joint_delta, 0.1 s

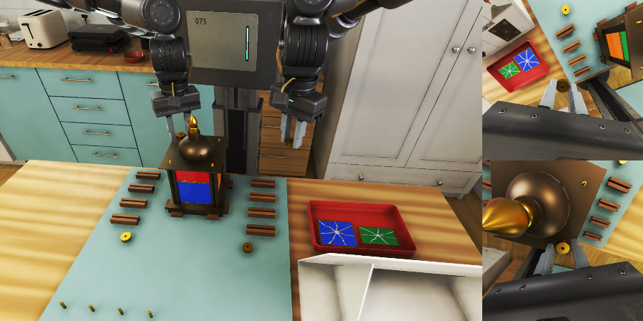R joints 114 8 -102 118 -71 17 164, 412 -52 190, 0 0 -100, 59 -81 0, 32. L joints 127 33 -116 120 -72 25 139, 459 239 243, 0 0 -100, -57 -82 0, 23. Torso joints 780. Base. Camera 1005 224 610, -77 -14 -63, -19 98 1

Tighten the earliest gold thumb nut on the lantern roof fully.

R510498488502514503348500 L500500500501500500500477 B500500500
